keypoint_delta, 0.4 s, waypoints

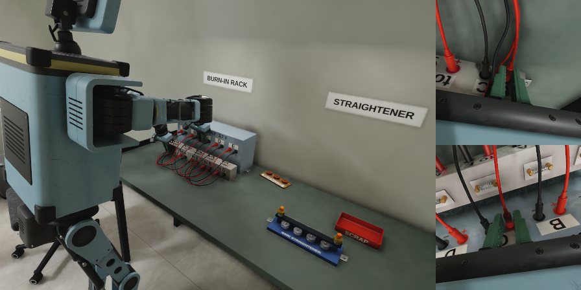R -58 510 1229, 11 94 32, -78 -12 62, 19. L -255 607 1272, 19 95 25, -79 -1 62, 10. Base. Camera 641, 3 40 92, 100 -7 0

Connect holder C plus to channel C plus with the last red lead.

R500500500506501493492499505 L500500500488500510513500491
